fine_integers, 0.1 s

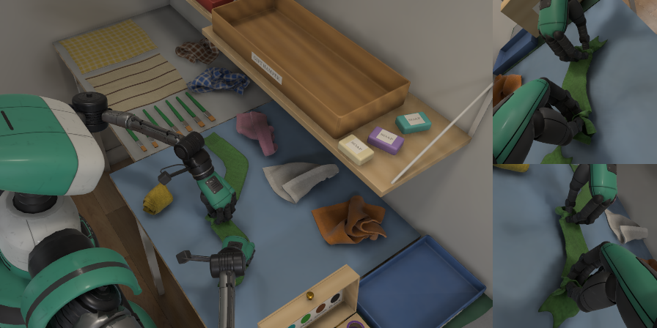R 411 -164 28, 1 1 -100, 69 72 2, 0, tips 16 42 121, 21 57 124, 4 58 124, -13 56 122, -27 58 109. L 457 -19 34, 0 2 -100, -19 98 2, 0, tips 16 -44 122, 21 -58 124, 4 -55 124, -12 -53 122, -28 -55 110. Base. Camera 88 -674 1092, 39 54 -75, 82 -57 1
41111,-16355,2827,11620,29096,228,41,1621,4226,12114,2127,5741,12367,430,5793,12363,-1270,5605,12173,-2704,5803,10922,45709,-1948,3408,-3005,31245,344,0,1607,-4389,12169,2118,-5761,12450,400,-5514,12398,-1248,-5269,12171,-2781,-5517,10955,0,0,0

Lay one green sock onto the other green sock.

41302,-16114,4891,11627,29099,224,0,1634,4645,11956,2104,5409,12253,429,5765,12356,-1270,5594,12173,-2711,5795,10924,45892,-1718,5071,-3010,31304,241,0,1614,-4959,11959,2021,-5281,12293,413,-5509,12367,-1249,-5258,12170,-2773,-5594,10956,-1,2,-2
